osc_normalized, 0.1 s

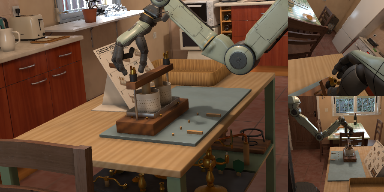R 715 18 246, 0 0 -100, 86 50 0, 37, tips 20 28 149, 31 85 150, 8 84 150, -13 49 80. Base. Camera 87 1520 574, 36 -90 -25, -93 -35 -8

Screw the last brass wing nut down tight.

[0.000, 0.000, 0.000, 0.000, 0.000, 0.000, 0.51, 0.003, 0.007, 0.000, 0.000, -0.014, 0.001, 0.000, -0.010, 0.000, 0.000, 0.000, 0.000, 0.000, 0.000, 0.000]
